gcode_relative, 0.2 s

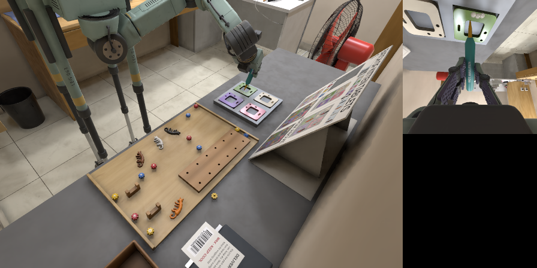R 605 366 97, -17 68 -71, -97 -24 0, 18. Base. Camera 996 -302 520, -48 50 -72, 70 72 3

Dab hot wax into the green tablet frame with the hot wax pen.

G91 G1 X1.2 Y-8.6 Z1.4 A-0.6 B-0.5 C0.8 S9.1
